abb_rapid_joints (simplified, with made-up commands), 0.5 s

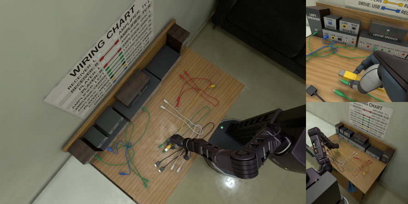R joints 133 16 137 121 5 -27 -108, 386 -507 122, 49 -8 -87, -18 -98 0, 5, tips 13 27 104, 14 51 106, 6 38 53, -8 36 48, -18 35 43. Torso joints 567. Base. Camera 458 -568 1240, -19 -15 -97, -60 80 0
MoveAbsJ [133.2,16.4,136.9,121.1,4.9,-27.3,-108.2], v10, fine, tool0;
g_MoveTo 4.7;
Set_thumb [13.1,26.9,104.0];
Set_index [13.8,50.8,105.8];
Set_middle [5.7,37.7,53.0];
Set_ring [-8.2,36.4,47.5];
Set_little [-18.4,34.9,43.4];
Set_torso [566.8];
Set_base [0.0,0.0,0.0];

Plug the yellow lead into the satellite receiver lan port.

MoveAbsJ [133.0,16.3,137.0,120.8,5.0,-27.1,-108.2], v40, fine, tool0;
g_MoveTo 0.0;
Set_thumb [14.6,36.1,101.2];
Set_index [15.0,41.5,102.8];
Set_middle [5.7,37.8,53.2];
Set_ring [-8.2,36.5,47.4];
Set_little [-18.1,34.8,43.6];
Set_base [28.6,-4.0,-1.0];
